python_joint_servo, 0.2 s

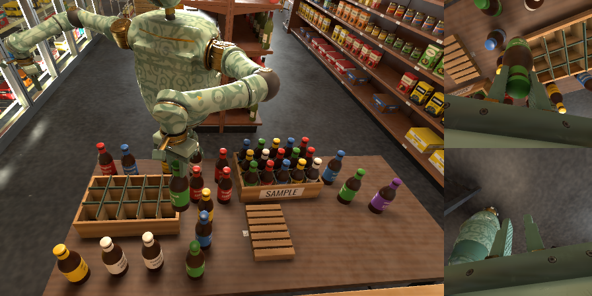R joints 74 101 -88 84 122 -89 29, 265 -665 261, -1 0 -100, -35 -94 0, 20. L joints 105 50 -98 87 133 -111 68, 510 314 377, 0 0 -100, -9 -100 0, 29. Torso joints 435. Base. Camera 906 602 898, -70 -27 -66, -42 91 6
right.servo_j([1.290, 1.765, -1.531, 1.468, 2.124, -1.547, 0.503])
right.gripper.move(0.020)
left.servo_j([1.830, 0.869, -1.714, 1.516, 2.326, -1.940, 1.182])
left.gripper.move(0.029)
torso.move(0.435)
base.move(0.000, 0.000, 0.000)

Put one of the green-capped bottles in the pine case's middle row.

right.servo_j([1.290, 1.766, -1.532, 1.467, 2.125, -1.545, 0.500])
left.servo_j([1.838, 0.764, -1.749, 1.524, 2.324, -1.876, 1.408])
left.gripper.move(0.001)
